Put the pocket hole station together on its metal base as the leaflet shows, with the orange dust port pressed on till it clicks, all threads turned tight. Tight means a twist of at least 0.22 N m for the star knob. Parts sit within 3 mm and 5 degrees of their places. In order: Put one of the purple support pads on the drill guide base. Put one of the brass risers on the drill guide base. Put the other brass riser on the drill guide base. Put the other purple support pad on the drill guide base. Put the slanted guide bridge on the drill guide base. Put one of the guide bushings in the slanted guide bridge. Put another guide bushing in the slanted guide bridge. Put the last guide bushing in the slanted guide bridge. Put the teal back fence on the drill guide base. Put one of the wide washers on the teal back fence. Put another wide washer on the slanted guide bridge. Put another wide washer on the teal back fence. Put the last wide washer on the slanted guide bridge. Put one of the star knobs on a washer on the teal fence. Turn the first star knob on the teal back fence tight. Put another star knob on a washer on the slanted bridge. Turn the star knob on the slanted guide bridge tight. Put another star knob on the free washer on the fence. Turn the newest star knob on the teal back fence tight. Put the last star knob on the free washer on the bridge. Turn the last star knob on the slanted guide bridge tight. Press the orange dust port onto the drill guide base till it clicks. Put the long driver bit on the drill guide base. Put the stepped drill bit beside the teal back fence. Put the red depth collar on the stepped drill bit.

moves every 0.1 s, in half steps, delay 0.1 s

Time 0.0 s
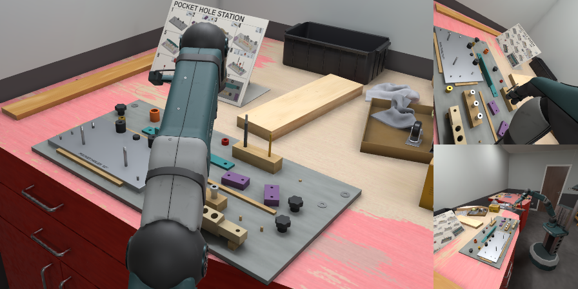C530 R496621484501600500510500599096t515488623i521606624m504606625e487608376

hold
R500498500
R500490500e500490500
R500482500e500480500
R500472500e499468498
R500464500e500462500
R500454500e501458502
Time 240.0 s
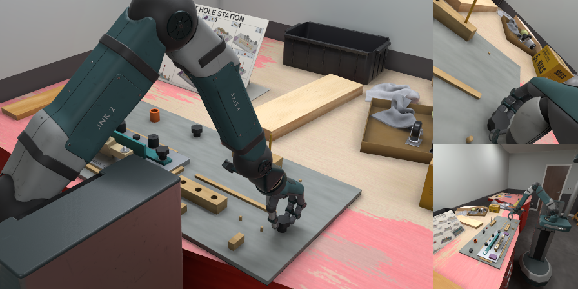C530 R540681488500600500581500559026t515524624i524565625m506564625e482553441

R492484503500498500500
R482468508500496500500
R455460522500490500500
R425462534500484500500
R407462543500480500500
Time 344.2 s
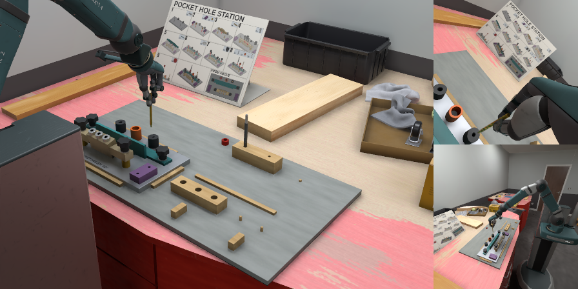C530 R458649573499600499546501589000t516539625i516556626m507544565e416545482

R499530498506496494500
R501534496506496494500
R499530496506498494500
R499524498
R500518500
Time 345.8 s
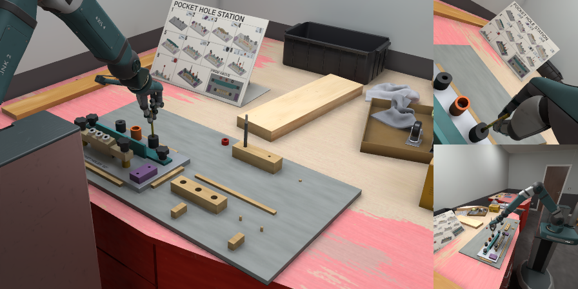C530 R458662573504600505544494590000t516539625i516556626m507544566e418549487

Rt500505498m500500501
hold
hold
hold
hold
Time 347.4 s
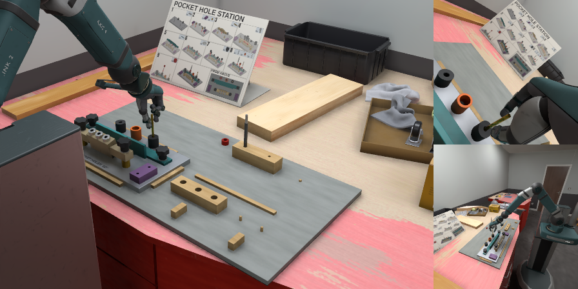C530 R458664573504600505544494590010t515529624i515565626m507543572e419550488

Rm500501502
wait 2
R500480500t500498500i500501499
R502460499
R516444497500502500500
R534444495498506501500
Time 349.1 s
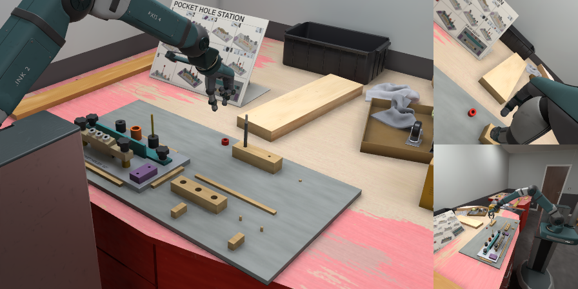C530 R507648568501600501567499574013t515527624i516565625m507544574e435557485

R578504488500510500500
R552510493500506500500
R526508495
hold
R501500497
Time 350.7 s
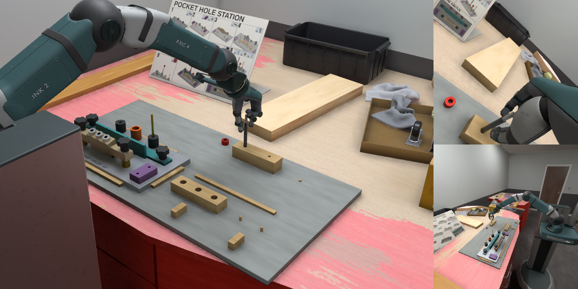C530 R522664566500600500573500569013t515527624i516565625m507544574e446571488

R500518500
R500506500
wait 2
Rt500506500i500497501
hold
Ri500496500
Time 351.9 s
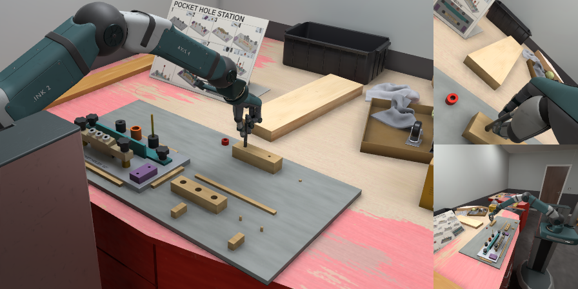C530 R522668566500600500573500569000t515536625i516558626m507544574e447574489

Rt501507498i501492497m500500498
Rt501510496i502488495m500500497
Rt501513495i501491495
Rt501513495i501494496m500500497
Rt501512496m500500497
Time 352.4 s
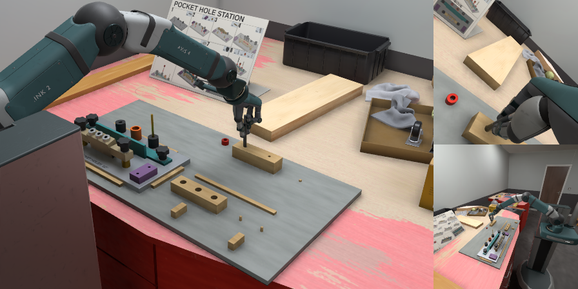C530 R522668566500600501573500569000t515534625i517554626m507544572e447574489

Ri502491496m500500497
hold
R499490498i501489496m500500497
R500472500
R500456500
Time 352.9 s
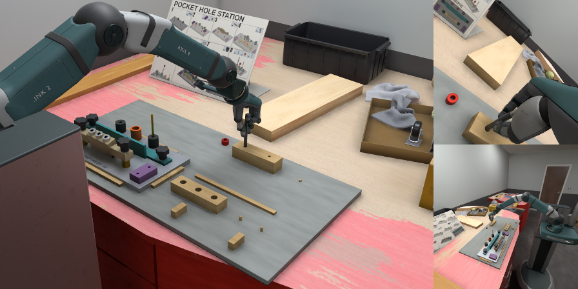C530 R522667566500600500573500569000t515537624i516557625m507544568e447573489

R498450501m500500497
R479454505498496501500
R446462516498492501500
R416472527500488500500i502489496m500501498
R399480532500486500500
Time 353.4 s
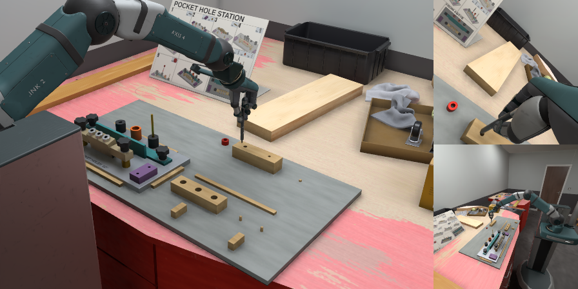C530 R518656567500600500571500571000t515537624i516557625m507544564e443567488

R391484535500484500500
R390486536500482500500
R388488536500482500500
R388488536499482503500
R388488538499482503500
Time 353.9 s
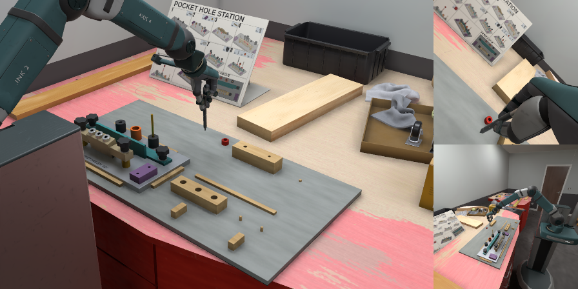C530 R491652576501600501560499580000t515537624i516557625m507545563e431557488

R388488538500482500500
R386488537500480500500
R386488537500480500500
R388488536500480500500
R388490536501480502500
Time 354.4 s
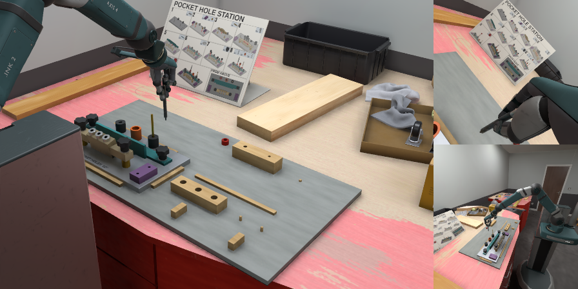C530 R463649585500600500545499589000t515537624i516557625m507545563e419552490

R390492536499482503500
R390494536501482502500
R405498532500484500500
R429506522500488500500
R458510512500492500500
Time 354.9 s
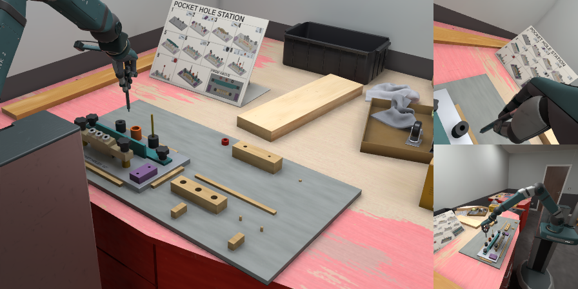C530 R437648593500600500530500595000t515537624i516557625m507545563e410550492

hold
hold
hold
R498510501501502502500
R500522500
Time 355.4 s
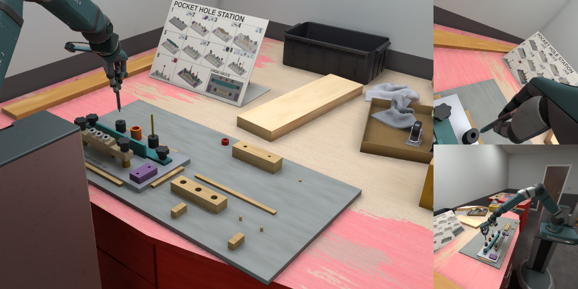C530 R432649595500600500527500596000t515537624i516557625m507545563e408551493

R500530500501502502500
R500530500503502501500
R500526500503502501500
R499522498501502502500
R501520497
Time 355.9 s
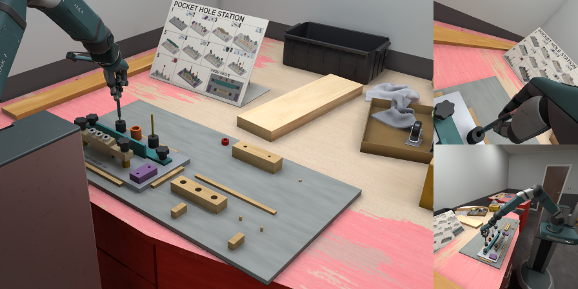C530 R432656595498600502529499596000t515537624i516557625m507545563e409553495

R502518499
R500516500
R500514500
hold
hold
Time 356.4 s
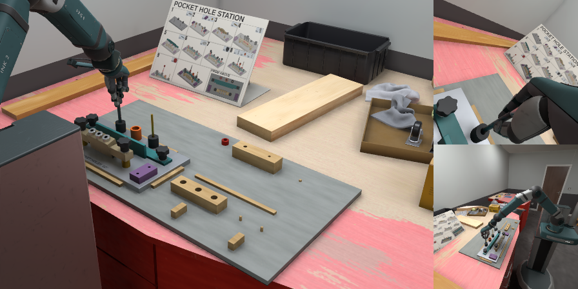C530 R432661595498600501529499596000t515537624i516557625m507545563e409555497

hold
hold
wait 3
R500508500
R500516500
R500520500
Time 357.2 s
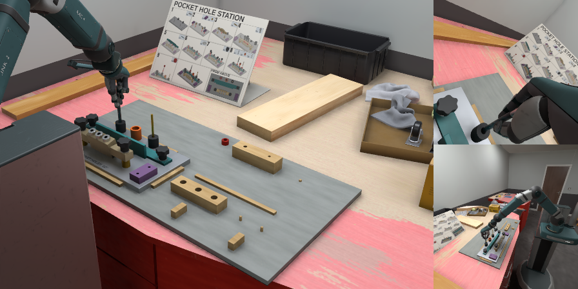C530 R432662595498600501529499596000t515537624i516557625m507545563e409556498

R500516500
R499510498
hold
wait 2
Rt501504499i501494498
Rt500499500i500499500
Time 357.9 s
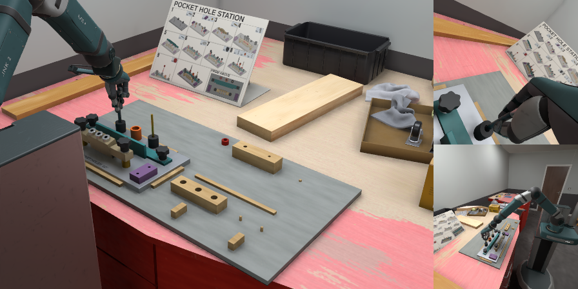C530 R432665595498600501529499596000t515537624i516557625m507545563e410557499

Rt500498500i500502500
Rt500496500i500504500
Rt500493500i499508500m500500502
Rt500493500m500497504
Rt500496500i499505500m500500505
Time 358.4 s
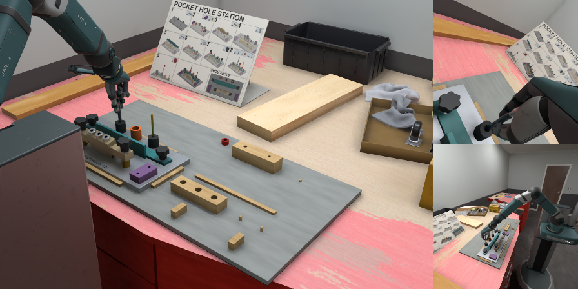C530 R432664595498600501529499596005t515533624i516561625m507545563e410557499

Rm500498505
Rm499500507
hold
Rm499501504
hold
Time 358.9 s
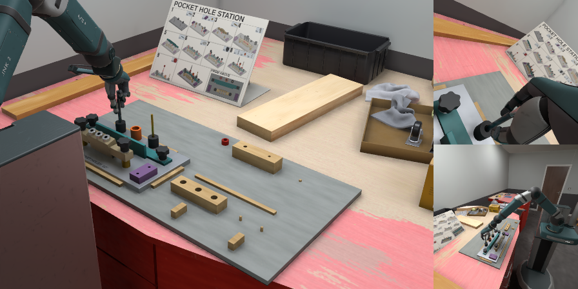C530 R432664595498600501529499596011t515529624i515566626m506543572e410557499

Rm500500502
Rm500500501
hold
R500490500t500493500i500506500
R500470500
R500450500
R500436500
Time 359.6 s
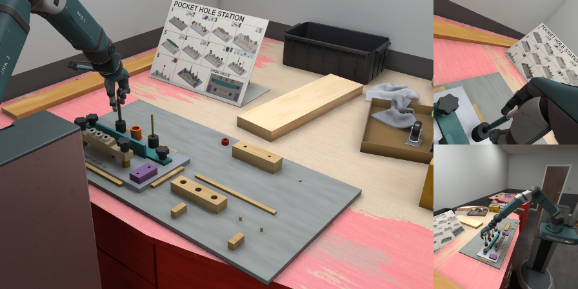C530 R432661595498600502529499596019t515523624i515571626m506543574e409556498

R508436499501502502500i500501500
R520444497501508504500
R544468493504516505500
R572502488505526509500
R592526485508532510500
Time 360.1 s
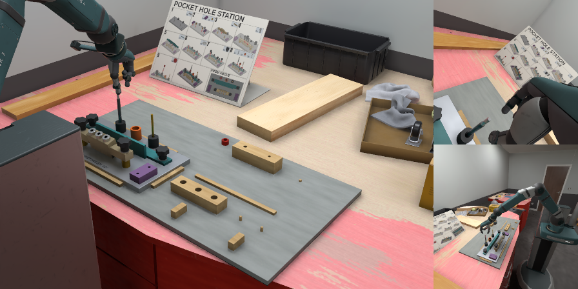C530 R438648594496600504537498593021t515522624i515572626m506543574e409551492

R600536485508536512500
R602538484508536512500
R602538484510536511500
R604540481510534511500
R605540481512534511500
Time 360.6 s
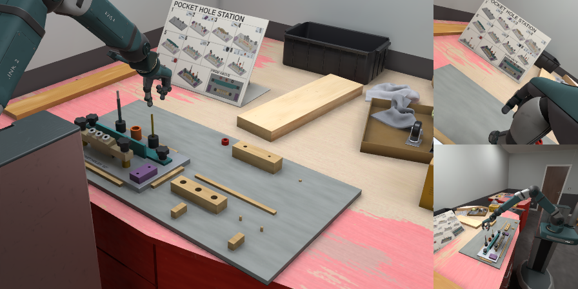C530 R462658591487598514564497577021t515522624i515572626m506543574e420556494

R604540481512534511500
R604540481512534511500
R605542481512534511500
R605542481512534511500
R604542481513532508500
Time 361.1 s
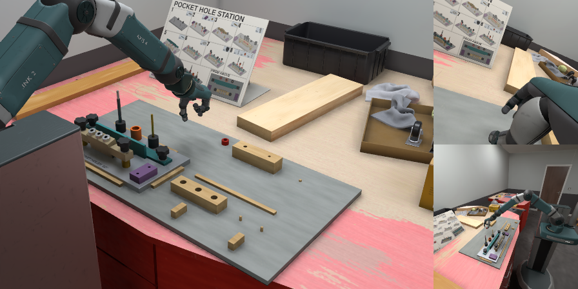C530 R488668587484595528584498554021t515522624i515572626m506543574e432566496

R597544481513530508500
R579542484511524507500
R557536487508518504500
R533524493504510501500
hold
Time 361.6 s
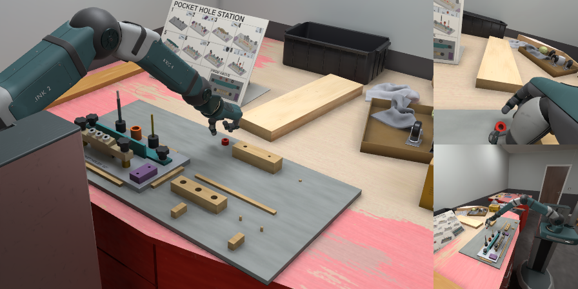C530 R507678584485591539594500535021t515522624i515572626m506543574e443578497

hold
R501500497500500500500
hold
R500508500
R500520500
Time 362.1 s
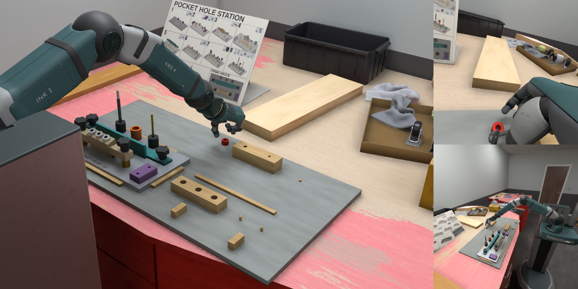C530 R509679584485591540594500534021t515522624i515572626m506543574e444580497

R499530498
R501530497
R502524499
hold
R500502500
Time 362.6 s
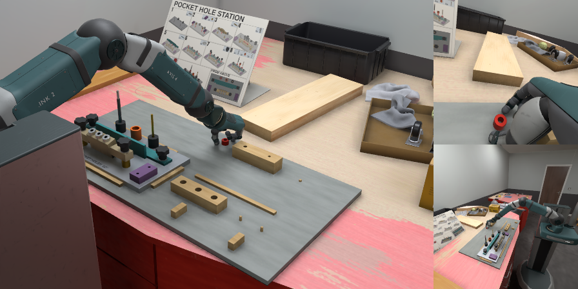C530 R509685584486591540594500534021t515522624i515572626m506543574e445584498

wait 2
Rt500504501i500494500
hold
Rt500505500
Rt500507500i500494500
Rt500507500i500494500
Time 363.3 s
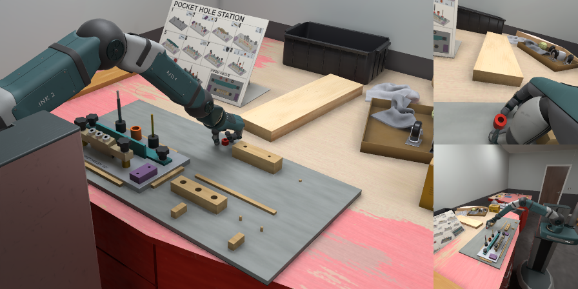C530 R508685584485591540594500534017t515524625i516567626m506543574e445584498

Rt500506500i500494500
Rt499507499i500493499
Rt499504499i500497499
Rt500508498i501494498m500500499
Rt500511497i501491497m500500497
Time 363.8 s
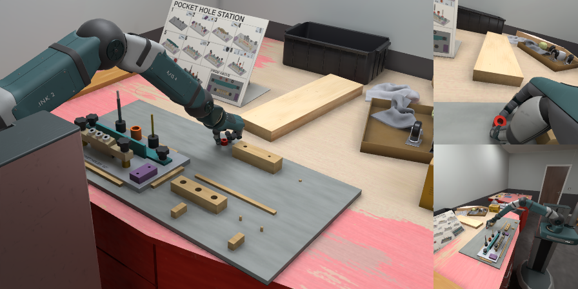C530 R508685584485591540594500534009t516529625i515561626m506543574e445584498

Rt500513496i502489496
Rm500500497
Rt499509498i501492498m500500497
Rt499506499i500495499m500500497
Rm500500497
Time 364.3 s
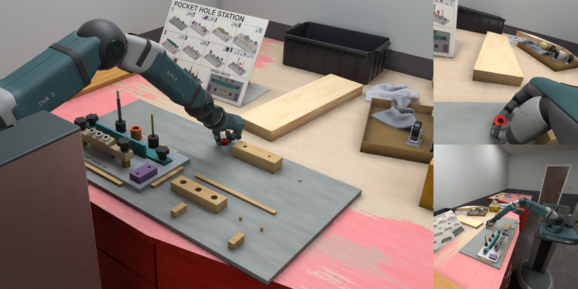C530 R509685584485591540594500534008t516530625i516560625m506544570e445584498

Rm500500497
hold
R500492500
R498474501
R480454503500498500500
R449444507500494500500
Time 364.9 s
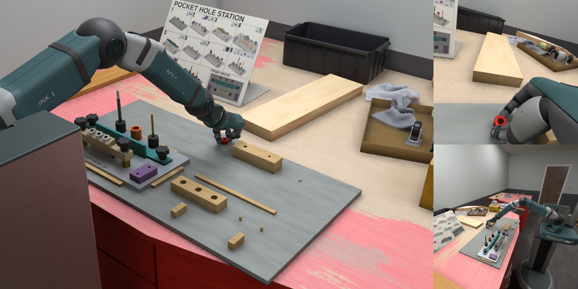C530 R509683584485591540594500534008t515530625i515561626m506544567e445583497

R423442509500490500500
R410446514500488500500
R403450514500486500500t501507498i501493498
R401452515500486500500t501509498i501492498m500500499
R400450517498484501500t501510497i502491497m500501498
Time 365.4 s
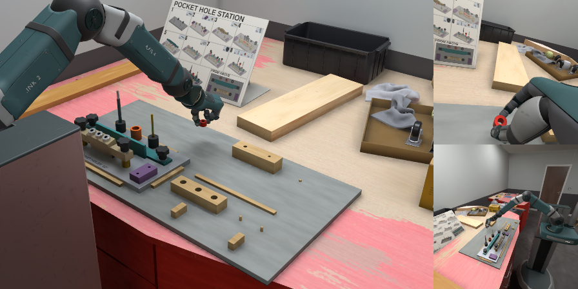C530 R491670586482590539591500542008t515530625i515561626m506544567e435568495

R400452517498484501500t501510497i502490497
R400454515498484501500t501511497i502489497m500501498
R398454516500484500500t501512497m500500498
R398452516500484500500i501489496
R400454515501484502500t501510498i501490497
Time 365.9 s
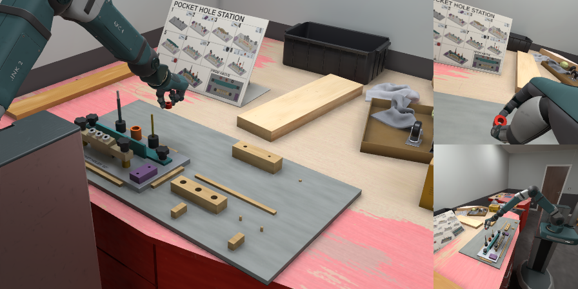C530 R466657590478591536584499554008t516530625i516561626m506545564e422556492

R400456517499484503500t501509498i501491497
R402460517498484501500t501510497
R414470515500486500500t500509497
R434486510500490500500t500508498i501493498
R460498507500494500500t500507498m500500501
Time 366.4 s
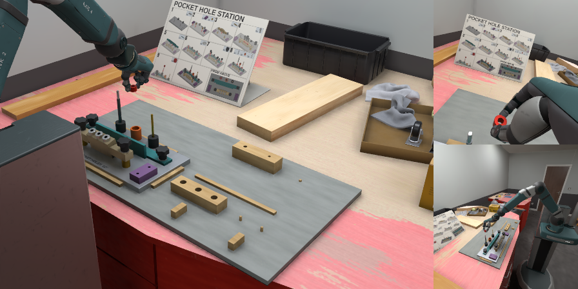C530 R442647593473591533576500565008t516530625i515561626m506545563e412548489

R480502505t500506499i501495499m500500502
R492500503
Rm500500502
R500498500500500500500i501494498
R500500500
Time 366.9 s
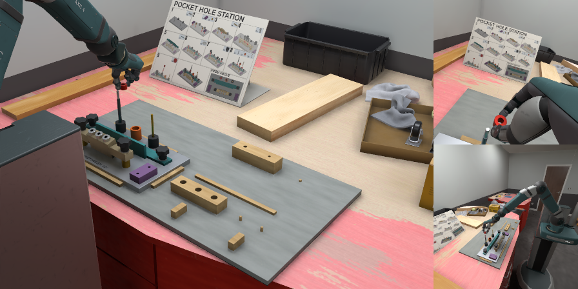C530 R437647594472590532574500567008t516530625i516562626m506545565e410548489

R498500501
R484502503502496499500
R472502505503492497500
R476506504
R487510500
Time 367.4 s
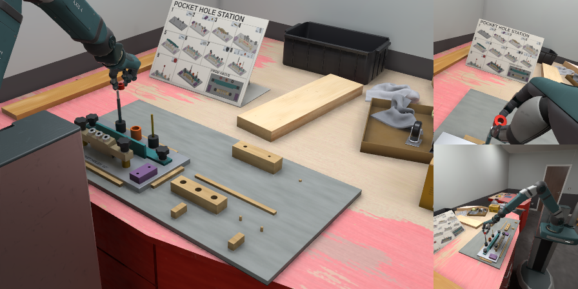C530 R434647594472590532573498569008t516530625i516561626m506545566e409548489

R496512499500498500500
R496512501
R498510501
R500508500
hold
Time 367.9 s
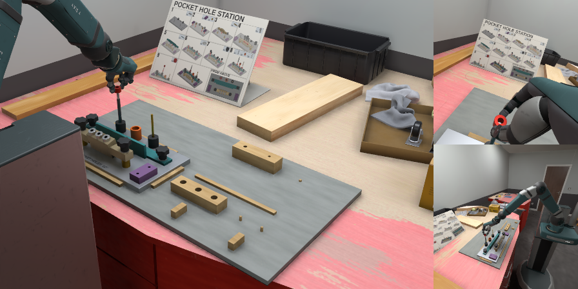C530 R432650595472591532571498570008t516530625i516561626m506545566e409548490

hold
hold
R500506500
R500514500
R500518500
R500518500
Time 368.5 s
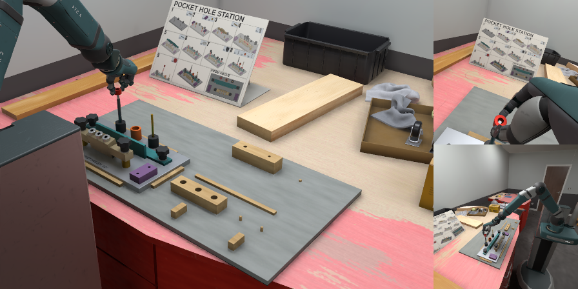C530 R432651595472591532571498570008t516530625i516561626m506545566e409549491

R499516498
R499514498
R500514500
R500512500t501506499m500499501
R500508500
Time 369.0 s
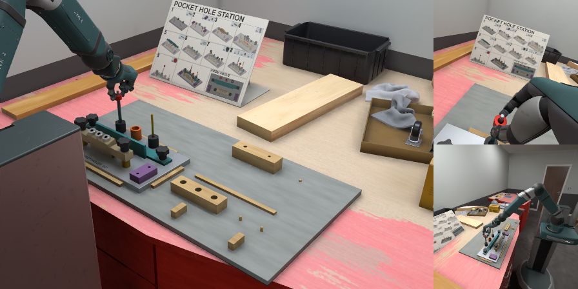C530 R432655595472591532571498570008t516530625i516561626m506545566e410551493

hold
hold
hold
hold
R500514500
R500530500
